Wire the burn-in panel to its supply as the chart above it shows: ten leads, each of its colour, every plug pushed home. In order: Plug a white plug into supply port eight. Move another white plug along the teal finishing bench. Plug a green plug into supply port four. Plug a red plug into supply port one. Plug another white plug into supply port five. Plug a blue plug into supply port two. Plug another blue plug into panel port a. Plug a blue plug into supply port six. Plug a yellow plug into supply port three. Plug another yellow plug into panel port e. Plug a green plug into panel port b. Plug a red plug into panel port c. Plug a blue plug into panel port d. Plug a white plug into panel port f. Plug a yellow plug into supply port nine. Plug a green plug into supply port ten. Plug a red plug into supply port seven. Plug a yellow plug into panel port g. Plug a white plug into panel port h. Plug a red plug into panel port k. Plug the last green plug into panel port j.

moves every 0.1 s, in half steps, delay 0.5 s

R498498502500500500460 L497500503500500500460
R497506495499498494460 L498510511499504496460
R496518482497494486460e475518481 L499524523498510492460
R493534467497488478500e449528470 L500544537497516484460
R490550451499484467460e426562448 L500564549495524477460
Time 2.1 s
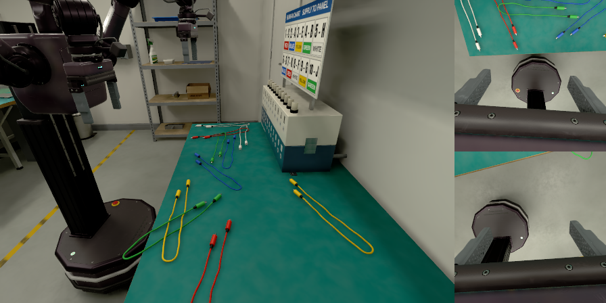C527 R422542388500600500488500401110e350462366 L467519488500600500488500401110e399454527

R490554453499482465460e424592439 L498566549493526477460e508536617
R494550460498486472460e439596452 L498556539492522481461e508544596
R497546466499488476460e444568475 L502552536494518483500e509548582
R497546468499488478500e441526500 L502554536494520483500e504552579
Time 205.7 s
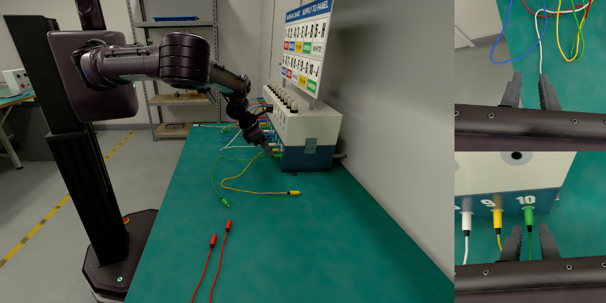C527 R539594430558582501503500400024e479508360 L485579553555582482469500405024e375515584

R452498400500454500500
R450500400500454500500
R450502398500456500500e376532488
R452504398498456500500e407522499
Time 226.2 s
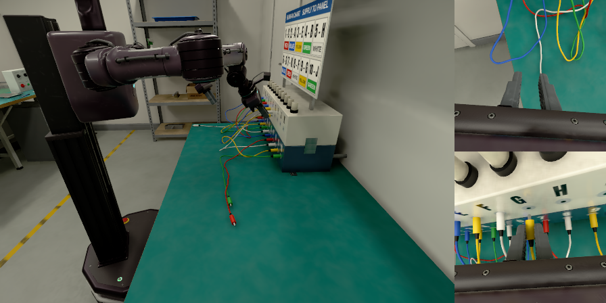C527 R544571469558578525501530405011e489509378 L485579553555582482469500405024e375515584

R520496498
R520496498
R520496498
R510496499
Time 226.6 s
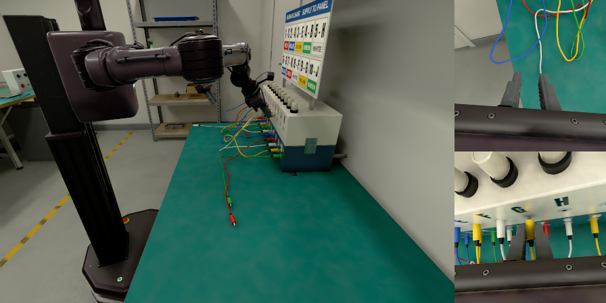C527 R547571469557578526501530405011e489509379 L485579553555582482469500405024e375515584

R502498498
R494498499
R492498499
hold
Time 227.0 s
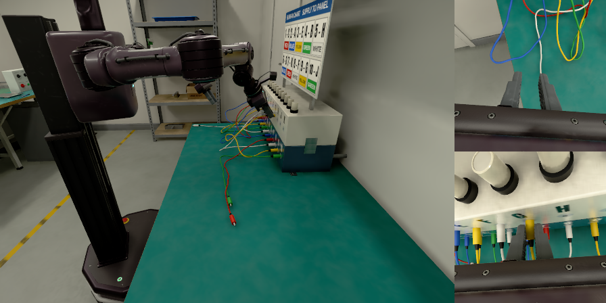C527 R548571469556579526501530405011e489509380 L485579553555582482469500405024e375515584

hold
R494498499500500500512
hold
hold
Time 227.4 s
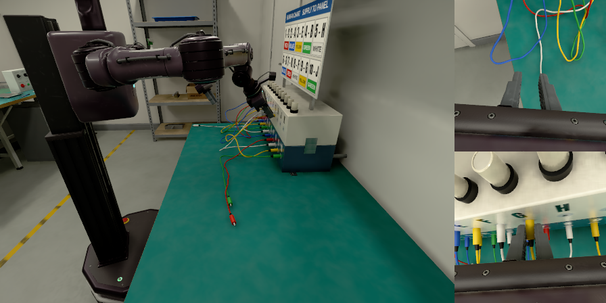C527 R548571469558578525501530405011e489509379 L485579553554582482469500405024e375515584

hold
hold
hold
hold
hold
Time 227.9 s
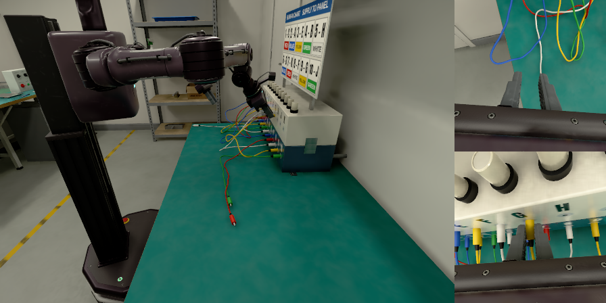C527 R548571469558577525501531405011e489509379 L485579553555582482469500405024e374515584

hold
hold
R479488494 L494498497500514500500
R459478490e495488488 L487500495500530500500
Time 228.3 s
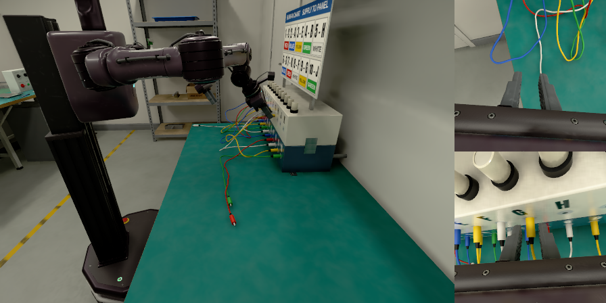C527 R547571469558578525501530405023e489509379 L485579553555582482469500405024e374515584

R444472479500500500500e492484481 L482502496500546500500
R437472466498498500500e489508469 L477504494500560500500
R442482439494496501500e481520452 L475506492500566500500
R454494412490496501500 L475506492500568500500
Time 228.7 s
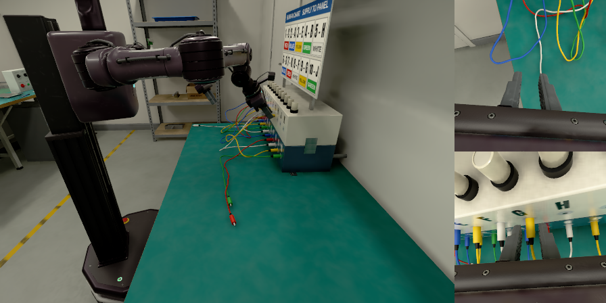C527 R547571469558578525501530405023e489509379 L485579553554582481467500406024e375515584

R464502393490496501500 L475506490500568500500
R469510384488494501500 L475508490500568500500e568488498
R471516382486494499500 L475508492502568500500e576480495
R471518384486494499500 L475510492502568500500e583476488
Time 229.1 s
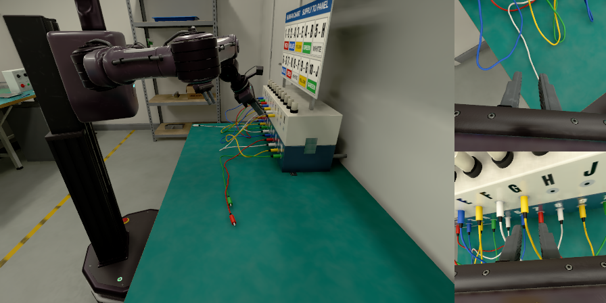C527 R535565464558578525502529404023e487508374 L481580553543582462434500425024e375515584

R469520384488494501500 L475512492500568500500e589466482
R469520386488494501500 L475512492500568500500e592448471
R472522392488494499500 L473512492500568500500e595438459
R472522400488494499500 L473514494502568500500e594444449
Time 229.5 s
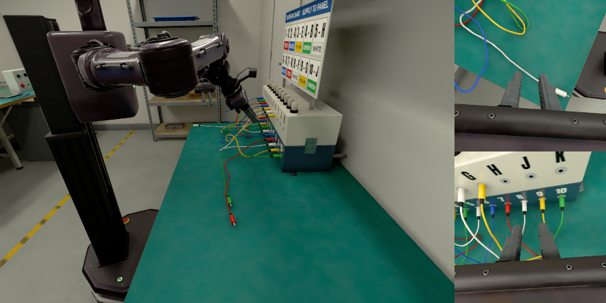C527 R527566440557580521506521402023e476510356 L475582551519582445405500468024e386514584

R476520416490494499500 L474516496502568500500e589448441
R481518429492496499500 L474516496500568500500e584460436
R482516435492496499500 L473518494500568500500e576474437
R482516439494496499500 L473520494500568500500
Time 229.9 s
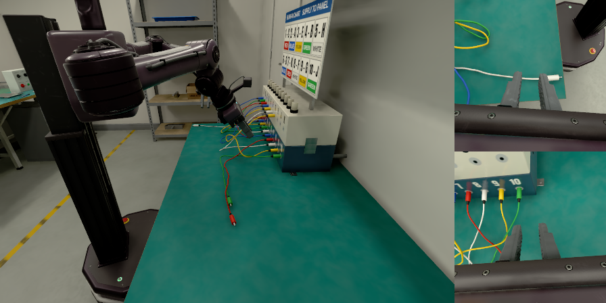C527 R521571415556581516511511401023e456513338 L470585550489582443402500519024e403506580

R485514445494498499500 L471520495500568500500
R486512453 L471520495500568500500
R492506475498500498500 L473522494500566500500
L476526496500562500500
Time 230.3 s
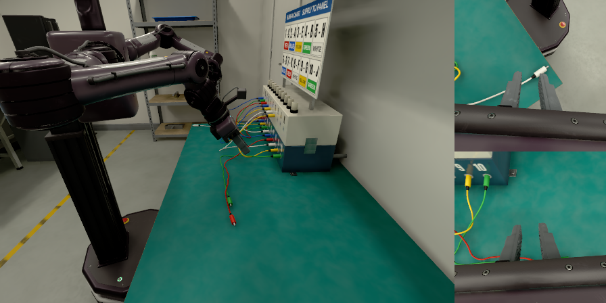C527 R516576397556582512515504401023e435515330 L465588549463582456424500565024e422495568

R498498502 L482530498500544500500
L488532499500526498500e511518493
L494520501500512498500e506516499
hold
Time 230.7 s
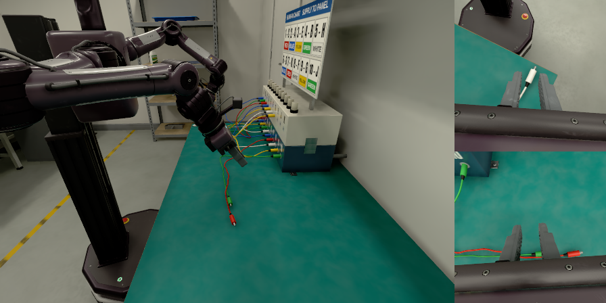C527 R514579386557582510516500401023e420515328 L459593547445582484473500596024e435491554

hold
hold
L496500500
hold
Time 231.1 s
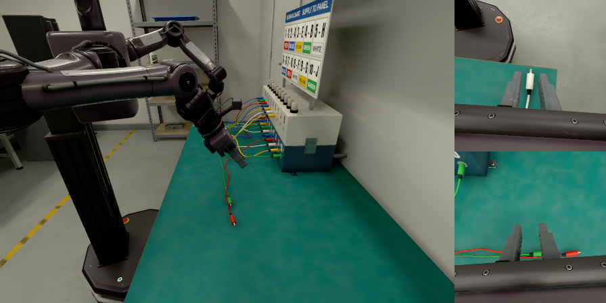C527 R514579386557582510517500401023e420515328 L456600547443582498496500600024e438493552

R496498502
R496498504
hold
hold
hold
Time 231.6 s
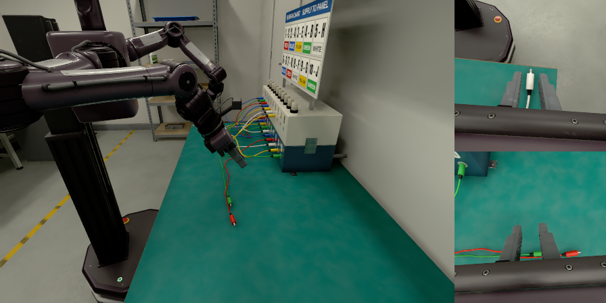C527 R514579386557582510516500401023e420515328 L456600546443582498496500600024e438493552

L498512500
L496526500
L496532500500502500500
L498532502
L498530500
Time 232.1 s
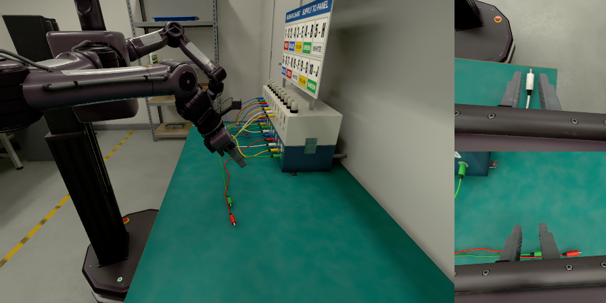C527 R513579386557582510516500401023e420515328 L456600547443582498496500600024e438493552

L496524500
L496512500
hold
L498500500
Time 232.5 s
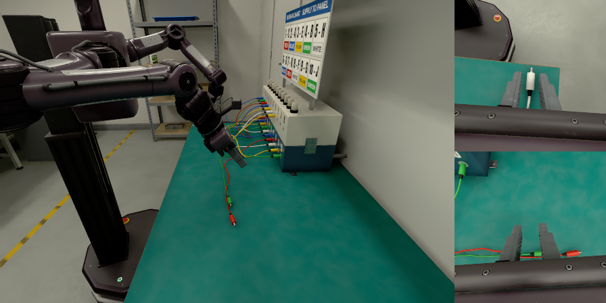C527 R513579386557582510516500401023e420515328 L456604546443582498497500600024e439497552

L498500500500500500477
hold
hold
hold
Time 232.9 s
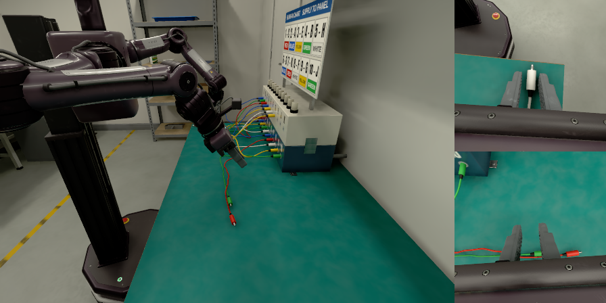C527 R513579386557582510516500401023e420515328 L456609546443582498497500600024e440500552

hold
hold
hold
hold
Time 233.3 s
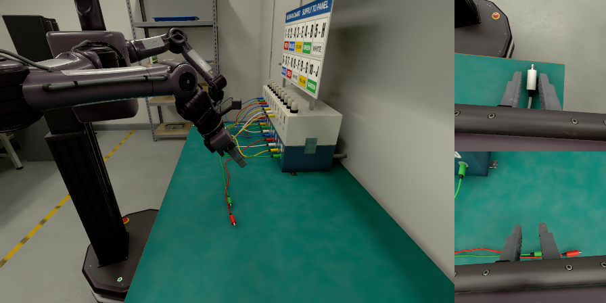C527 R513579386557582510516500401023e420515328 L456609546443582498497500600021e440500552

hold
L498500502
L498500504
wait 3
L498478500
L500456496500496500500
